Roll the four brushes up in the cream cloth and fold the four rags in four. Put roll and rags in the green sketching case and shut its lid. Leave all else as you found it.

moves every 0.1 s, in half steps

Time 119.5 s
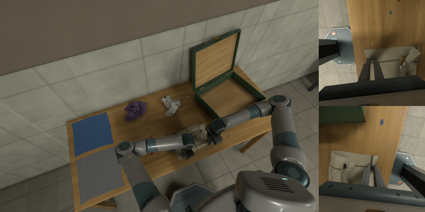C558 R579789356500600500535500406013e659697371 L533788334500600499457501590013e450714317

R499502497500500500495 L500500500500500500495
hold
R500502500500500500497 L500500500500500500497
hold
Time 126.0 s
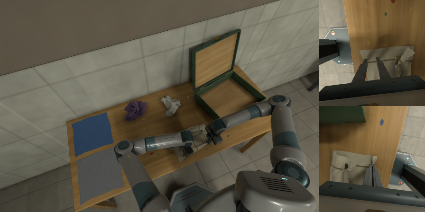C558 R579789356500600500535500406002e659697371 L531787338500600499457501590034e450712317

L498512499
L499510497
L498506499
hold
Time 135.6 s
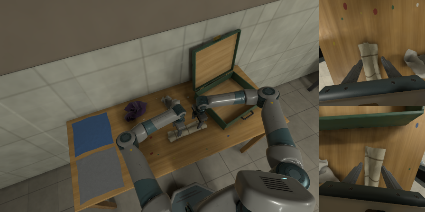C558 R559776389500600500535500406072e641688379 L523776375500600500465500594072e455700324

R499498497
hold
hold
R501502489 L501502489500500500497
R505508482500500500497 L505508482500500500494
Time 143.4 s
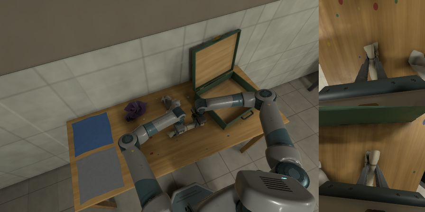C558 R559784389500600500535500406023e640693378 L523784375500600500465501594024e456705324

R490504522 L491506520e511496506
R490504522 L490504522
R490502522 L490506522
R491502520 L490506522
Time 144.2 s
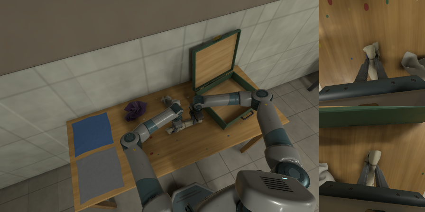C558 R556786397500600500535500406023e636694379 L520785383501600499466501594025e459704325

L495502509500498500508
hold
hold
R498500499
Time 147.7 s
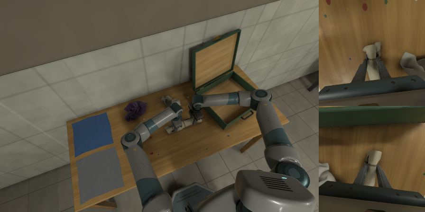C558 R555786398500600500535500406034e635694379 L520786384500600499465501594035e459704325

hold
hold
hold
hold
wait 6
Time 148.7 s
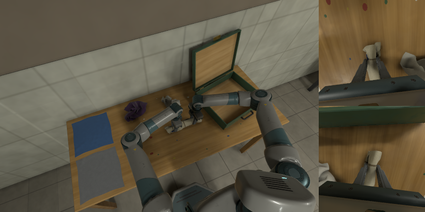C558 R555786398500600500535500406034e635694379 L520786384500600499465501594035e459704325

hold
hold
hold
hold
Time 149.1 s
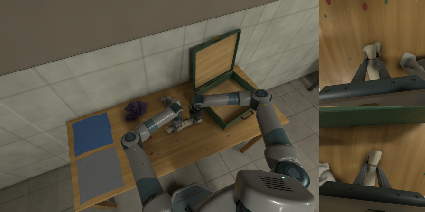C558 R555786398500600500535500406034e635694379 L520786384500600499465501594035e459704325

hold
hold
hold
hold
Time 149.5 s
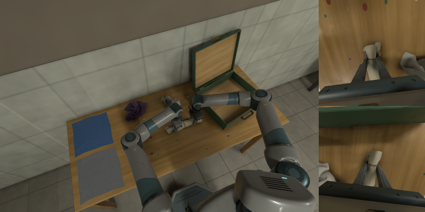C558 R555786398500600500535500406034e635694379 L520786384500600499465501594035e459704325

hold
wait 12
R501498498500500500506 L499498497500500500505
hold
hold
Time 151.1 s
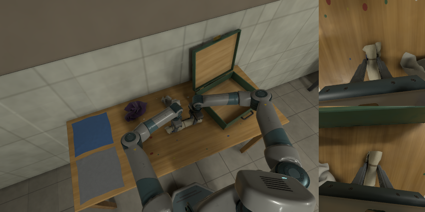C558 R556786398500600500535500406040e635694379 L520786384500600499465501594040e459704325

hold
R499496497500500500507 L499496497500500500506
R499492497 L499494497
R499488497500500500508 L499488497500500500509
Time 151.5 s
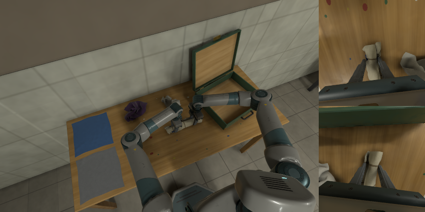C558 R556786398500600499535499406047e635694379 L520786384500600499465501594046e459704325

R499480497 L499480497
R499472497503500499508e495482504 L498472499502500501507
R499466497 L498466499
R499458497 L499460497
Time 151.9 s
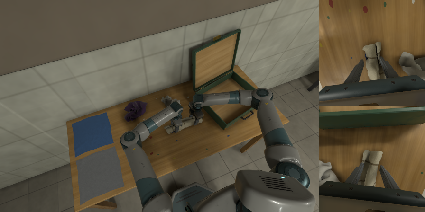C558 R556782398500600500535500406063e636691379 L520782384500600500465500594062e458702326

R499450497 L499450497
R499442497498500499504 L499444497500500500504
R499442497 L501442498
R499452497 L499452497e497470505
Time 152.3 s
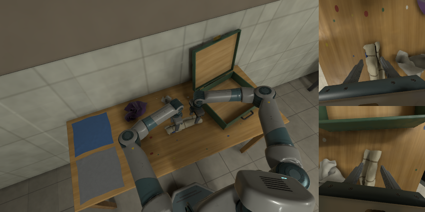C558 R556774398500600500535500406067e637687380 L520774384500600500465500594066e457698326

R499468497500500500500 L499470497
L499484497
hold
hold
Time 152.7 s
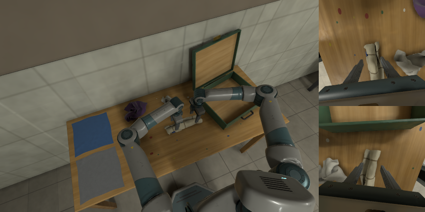C558 R556770397500600500535500406067e637685380 L520770384500600500465500594066e457695327

hold
R507506495 L516506500
R516516493500500500497 L533516502501500498503
R524524490 L552524506
R525528491 L556528506500500500500
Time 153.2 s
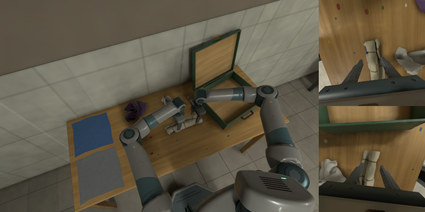C558 R558772397500600500535500406064e639686379 L524772384500600500465500594069e460697328

R523530492 L550530505
R517530493 L538532502
R510530494e504512497 L522534501
R505530496 L512534500
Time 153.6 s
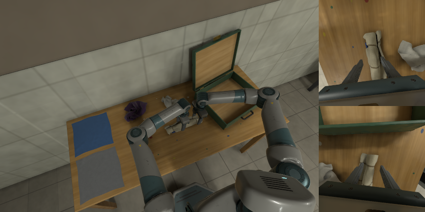C558 R561778396500600500535500406064e641689379 L531778385500600499465500594069e467700330

R504530497 L505532498
R504530497500500500497 L504532497
R505530498 L504534497
R504528497 L504532497
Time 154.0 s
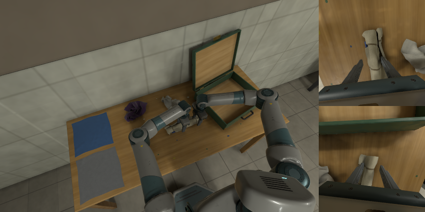C558 R562783396500600500535500406061e641691378 L532784386500600500465500594069e469704330

R502522496 L496524495
R497516496 L486516492
R493508496 L475508491
R491504495 L468502487
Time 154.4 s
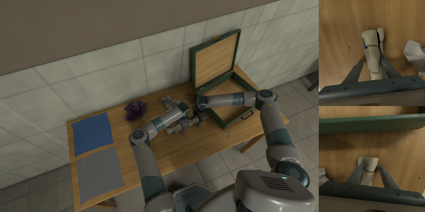C558 R562787396500600500535500406061e641693378 L531787385500600500465500594069e468706329

R491502495 L466500488
R491500495 L466498488500500500503
R491500495 L466498488500500500503
R491500495500500500503 L467498486e472494489
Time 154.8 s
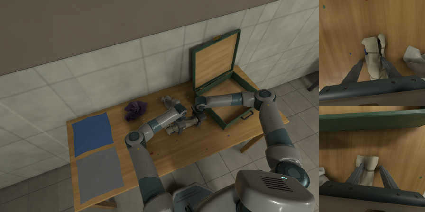C558 R560787396500600500535500406061e640694378 L525787383500600500465500594072e463706327

R491500495 L465500485
R491502495 L467500486
R493504496 L475504491
R496508498502500501503 L483506493500500500504
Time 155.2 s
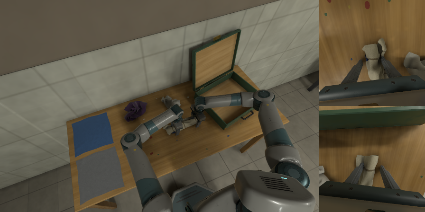C558 R559788395500600499535499406064e639694378 L520788382500600500465500594072e458705325

R498506499 L492506498
R499504502500500500505 L496504500500500500504
R498500504 L496504503
R497500505500500500504 L496504503498500499505
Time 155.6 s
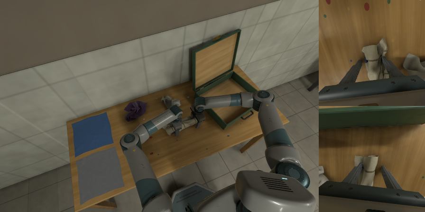C558 R559789396500600500535500406072e638695378 L519788382500600500465500594080e458705324

R497500505 L497504505
R498500504500500500504 L497504505498500499505
R498500504 L497504505
R497500505500500500505 L498504504498500499505
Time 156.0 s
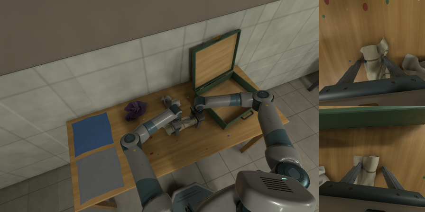C558 R559789397500600500535500406079e638695378 L519788383500600500465500594089e458705325

R497500505 L496504503
R497498505 L496502503
R496492503 L496494503
R497482501 L497486501
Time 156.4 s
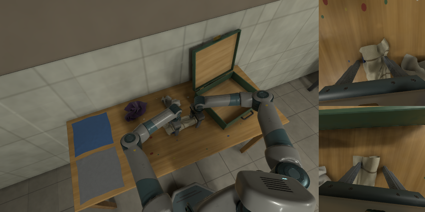C558 R558789398499600500535500406084e637695378 L518788384500600500465500594094e458705325

R498472499 L500476500
R499464497 L501466498500500500500
R500464496 L499464497
R499468497 L499468497
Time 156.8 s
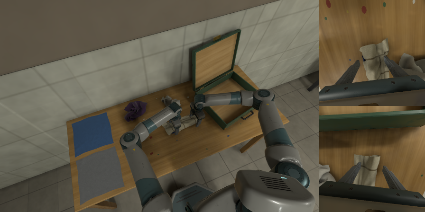C558 R558784398499600500535500406084e638693379 L518784384500600500465500594094e458703325

R499478497 L499478497
hold
R499494497
hold
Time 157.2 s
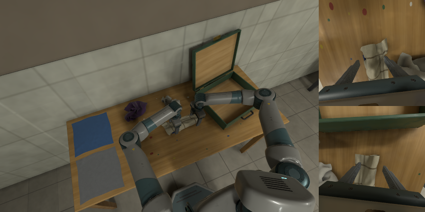C558 R558781398500600500535500406084e639691379 L518781384500600500465500594094e457702325

hold
R490496492501500498497e482496504 L511496497500500500497
R482494488e477494505 L522494498
R472494485500500500497 L531494497500500500497
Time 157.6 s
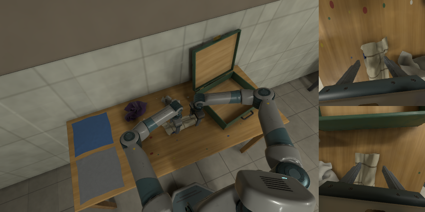C558 R556781397500600500535500406078e637691379 L520781384500600499465501594088e458702326

R471498482 L533498498
R478506486500500500497 L525506496500500500497
R488514489 L516514495
R496522491500500500497 L506522494500500500497
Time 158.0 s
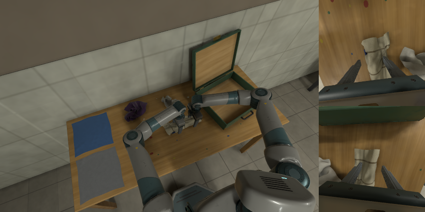C558 R553782395500600500535500406072e634691380 L524782384500600499465501594082e462703327

R499526493 L501524494
R500524496500500500497 L500522496501500498497
R500518496 L500518496
R499510497500500500497 L499512497500500500497
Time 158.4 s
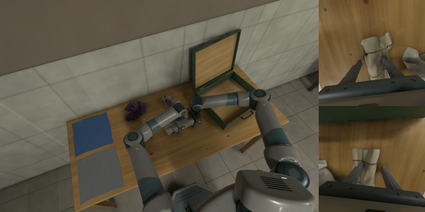C558 R553786394500600500535500406066e633694379 L524786383501600499465501594076e462705327

hold
R499500497500500500497 L499500497502500501497
hold
R499498497500500500497 L499498497500500500497
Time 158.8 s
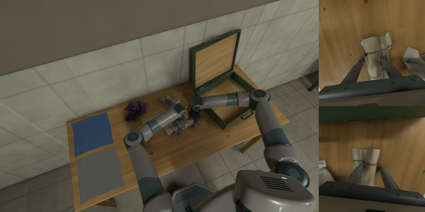C558 R553787394500600500535500406060e633694379 L524787383500600500465500594070e462705327

L499498497500500500500
R499498497500500500497 L499498497500500500497
hold
R499498497500500500497 L499498497500500500497
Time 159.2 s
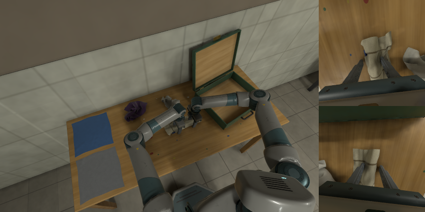C558 R553787394500600499535500406054e633694379 L524787383500600500465500594064e462706327

hold
L499498497500500500497
hold
L499498497500500500497
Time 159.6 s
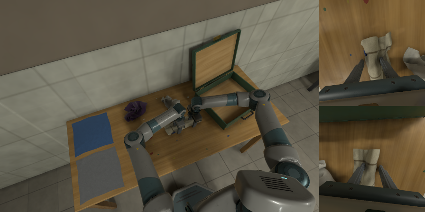C558 R553787394500600499535499406054e633694379 L524787383500600499465501594058e463706327

hold
R499498497503500499497 L499498497500500500497
hold
R499496497500500500497 L499498497501500498497
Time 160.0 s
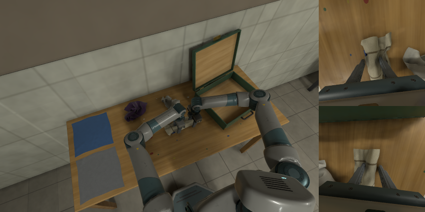C558 R553787394500600500535500406048e633694379 L524787383500600499465501594052e463706327

R499496497500500500500
L499498497500500500497
hold
R501498498500500500497 L499498497500500500497
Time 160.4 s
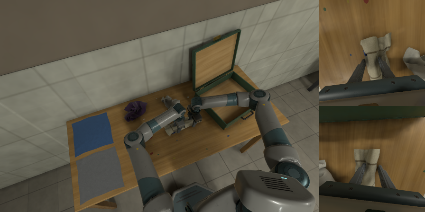C558 R553787394500600500535500406045e633694379 L524787383500600499465501594047e462706327

R501498498500500500496
R499498497500500500497 L499498497500500500497
hold
R499498497500500500497 L499498497500500500497
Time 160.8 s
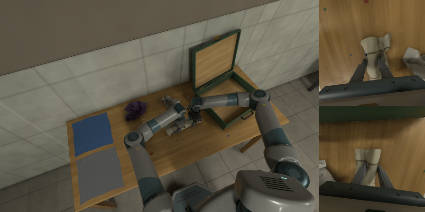C558 R553787394500600500535500406039e633694379 L524787383500600499465501594041e462706327

hold
L498498499502500501497
hold
hold
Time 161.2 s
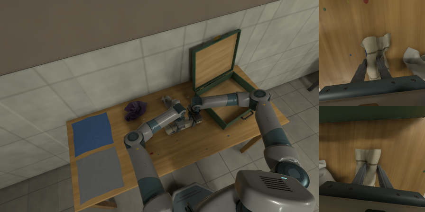C558 R553787394500600500535500406039e634694379 L524787383500600500465500594038e462706327

hold
hold
hold
R499498497500500500497 L499498497501500498497
R499498497500500500508 L499498497501500498508
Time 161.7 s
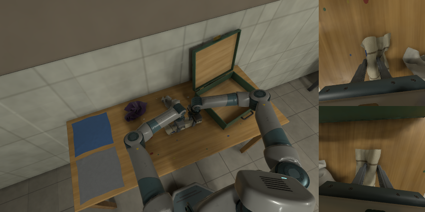C558 R553787394500600500535500406037e634694379 L524787383500600500465500594036e462706327

R499498497500500500497 L499498497500500500497
hold
R499498497500500500497 L501498498500500500497
hold
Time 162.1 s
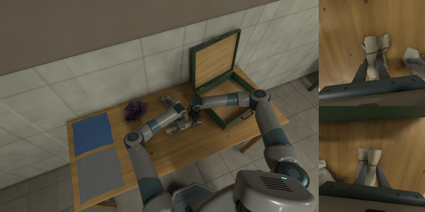C558 R553787394500600499535500406032e634694379 L524787383500600500465500594033e462706327

R498498499501500498497
L499498497
R498498499502500501497
hold
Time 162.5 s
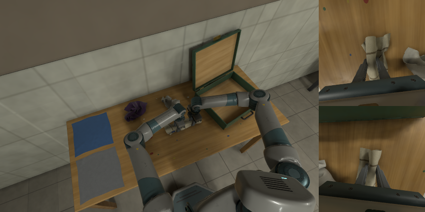C558 R553787394500600500535500406028e633694379 L524787383500600500465500594033e462706326

hold
R501500498500500500500
hold
R499498497501500498497
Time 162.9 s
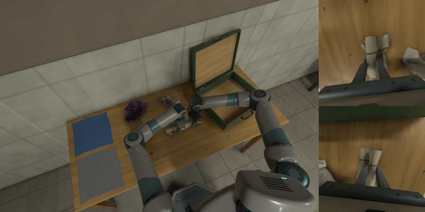C558 R553787394500600500535500406028e634694379 L524787384500600500465500594033e462706326

R499498497501500498508
hold
R498500499500500500508
hold
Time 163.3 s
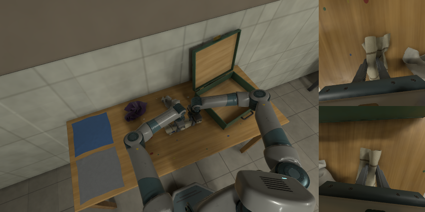C558 R553787394500600500535500406026e633694379 L524787383500600500465500594033e462706326

hold
hold
R500492496498500499500 L501490494496500498500
R501482494494500499500 L502482492492500498500e506488506
